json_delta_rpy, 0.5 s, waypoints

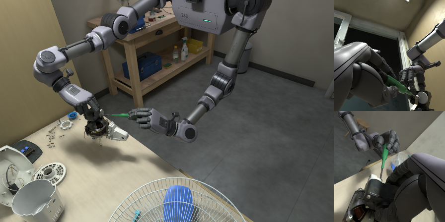R 630 -75 253, -5 19 -98, -32 93 19, 37, tips 16 12 124, 22 63 125, 5 66 125, -12 43 55, -28 40 51. L 538 54 254, 55 -83 -8, -31 -12 -94, 5, tips 16 -35 123, 21 -58 125, 5 -51 123, -12 -43 56, -28 -41 50. Base. Camera 889 581 797, -54 -53 -65, -67 74 -4

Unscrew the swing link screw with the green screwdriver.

{"right": {"position": {"x": 0.3, "y": 3.5, "z": 2.6}, "rotation": {"roll": 0.4, "pitch": 0.1, "yaw": -0.1}, "grip": 0.23, "thumb": {"thumb_x": 4.4, "thumb_y": 37.4, "thumb_z": -10.0}, "index": {"index_x": 0.0, "index_y": -9.0, "index_z": -3.1}, "middle": {"middle_x": -1.0, "middle_y": -11.9, "middle_z": -6.0}, "ring": {"ring_x": 0.2, "ring_y": -0.6, "ring_z": 0.6}, "little": {"little_x": 0.4, "little_y": -0.5, "little_z": 0.2}}, "left": {"position": {"x": -3.3, "y": 6.2, "z": 0.0}, "rotation": {"roll": -0.1, "pitch": 0.2, "yaw": 0.2}, "grip": 0.00, "thumb": {"thumb_x": 6.7, "thumb_y": -25.9, "thumb_z": -11.0}, "index": {"index_x": -2.0, "index_y": 20.9, "index_z": -9.8}, "middle": {"middle_x": 0.0, "middle_y": 4.3, "middle_z": -2.1}, "ring": {"ring_x": 0.2, "ring_y": 0.4, "ring_z": 0.3}, "little": {"little_x": 0.3, "little_y": 0.4, "little_z": 0.0}}, "base": {"forward": 0.0, "left": -0.1, "turn_left": 0.0}}
